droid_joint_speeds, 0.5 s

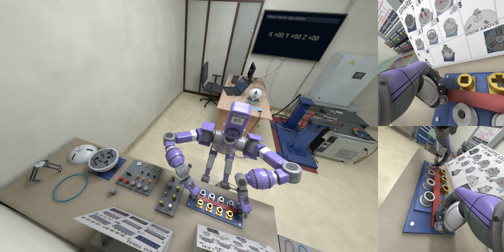R joints 132 59 -94 105 108 -57 -25, 527 -157 48, 0 -1 -100, 39 92 -1, 22, tips 14 28 124, 24 65 126, 6 65 125, -10 40 62. L joints 151 38 -115 119 69 -89 118, 530 152 48, 0 0 -100, -80 -60 0, 22, tips 16 -29 124, 24 -66 125, 6 -66 125, -10 -40 62. Torso joints 256. Base. Camera 961 -102 1000, -75 -21 -63, -31 95 6

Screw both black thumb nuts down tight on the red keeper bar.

[0.18, -0.07, -0.18, 0.56, -1.40, -0.38, 2.69, 0.93, 0.000, 0.000, 0.000, 0.000, 0.000, 0.000, 0.000, 0.000, 0.000, 0.000, 0.002, -0.006, -0.09, 0.57, 0.09, 0.07, -0.01, 0.99, -1.88, 0.94, -0.003, -0.001, -0.002, 0.000, -0.001, 0.000, 0.001, 0.000, 0.002, 0.000, -0.002, -0.008, 0.001, 0.000, 0.000, 0.000]
